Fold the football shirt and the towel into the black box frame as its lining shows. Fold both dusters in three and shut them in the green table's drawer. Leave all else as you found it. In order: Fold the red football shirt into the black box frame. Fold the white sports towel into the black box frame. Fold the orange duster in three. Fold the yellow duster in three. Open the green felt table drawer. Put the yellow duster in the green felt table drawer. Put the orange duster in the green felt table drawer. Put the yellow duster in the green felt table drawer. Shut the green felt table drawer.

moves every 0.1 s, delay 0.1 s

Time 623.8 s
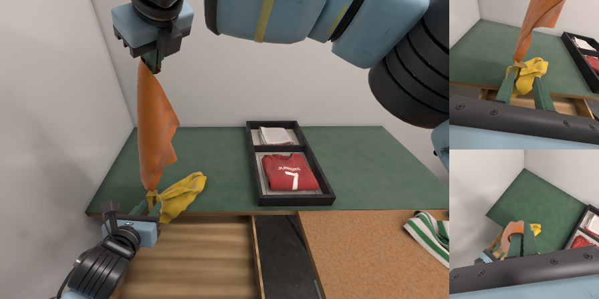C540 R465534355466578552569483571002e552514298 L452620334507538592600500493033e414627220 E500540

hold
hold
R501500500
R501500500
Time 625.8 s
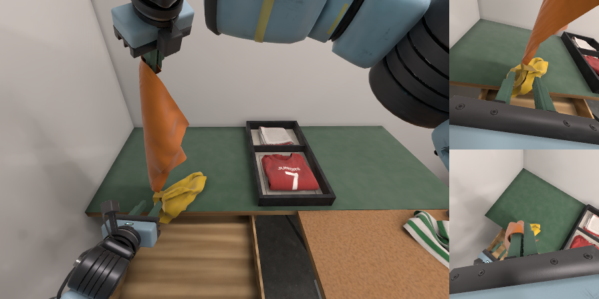C540 R466534355466578552569483571002e552514298 L452620334507538592600500493033e414627220 E500540

hold
hold
hold
hold
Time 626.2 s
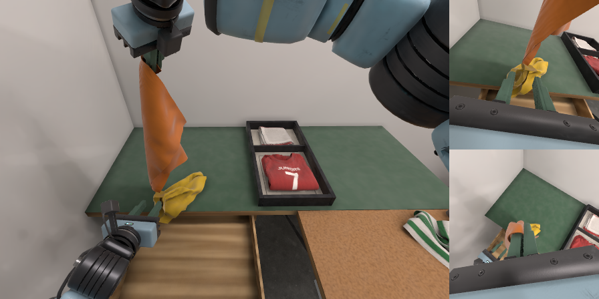C540 R466534355466578552569483571002e552514298 L452620334507538592600500493033e414627220 E500540

hold
hold
hold
hold
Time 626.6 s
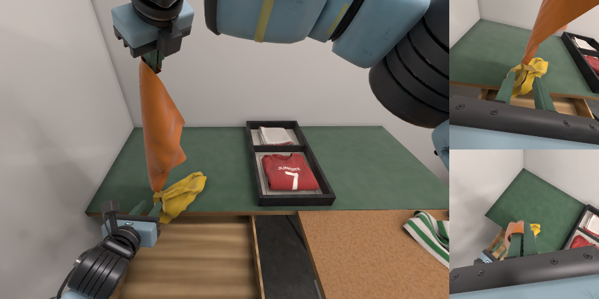C540 R466534355466578552569483571002e552514298 L452620334507538592600500493033e414627220 E500540

hold
hold
hold
hold
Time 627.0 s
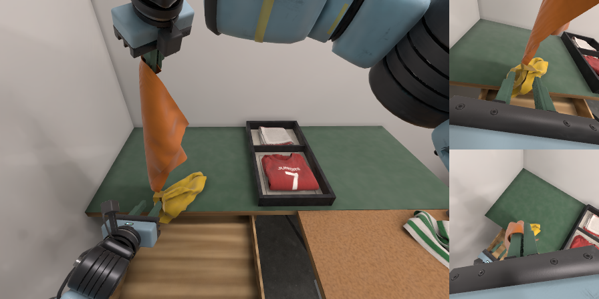C540 R466534355466578552569483571002e552514298 L452620334507538592600500493033e414627220 E500540

hold
hold
hold
hold
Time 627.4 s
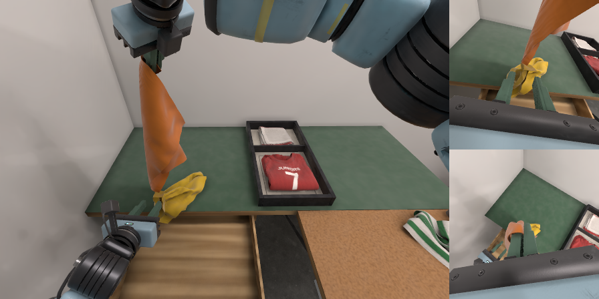C540 R466534355466578552569483571002e552514298 L452620334507538592600500493033e414627220 E500540

hold
hold
hold
hold
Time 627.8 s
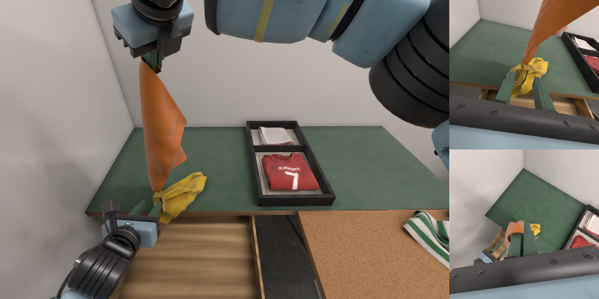C540 R466534355466578552569483571002e552514298 L452620334507538592600500493033e414627220 E500540

R501498500498506504500
R502496499496512508500
R502495498495514509500
R501495498495514509500
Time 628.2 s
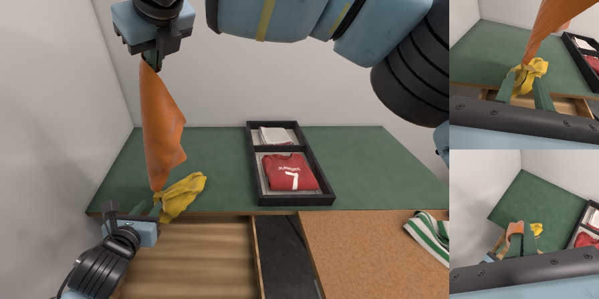C540 R466533355466578553577491563002e553513298 L452620334507538592600500493033e414627220 E500540

R501496498495514509500
R501496498495513509500
R501495498495513509500
R501495498495514509500
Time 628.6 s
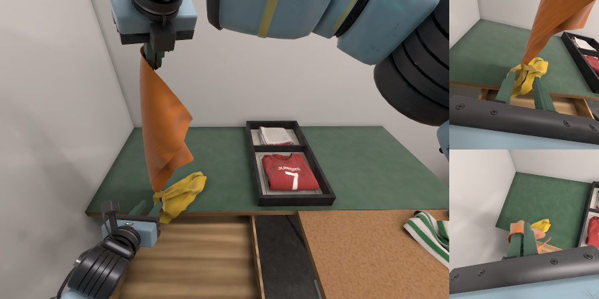C540 R467531354466577554588505548002e553513298 L452620334507538592600500493033e414627220 E500540

R501496498495514509500e499494498
R500496498495514509500
R501495498495513509500
R501495499495513508500
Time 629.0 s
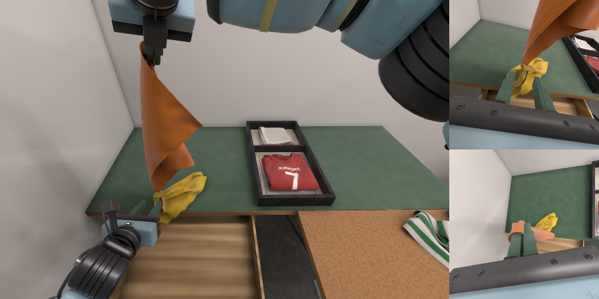C540 R467530353467577555594522525002e553511297 L452620334507538592600500493033e414627220 E500540

R501494499495514508500
R501495498495514509500
R501495497495514509500
R501495498495514509500
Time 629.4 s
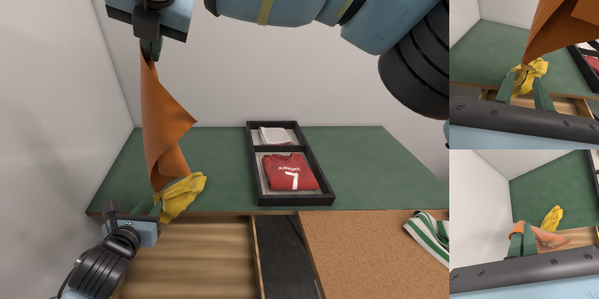C540 R467528353469577555593535503002e553510296 L452620334507538592600500493033e414627220 E500540

R501495498495513509500
R501495498495513509500
R501495498495514509500
R500497499496514510500e499496499
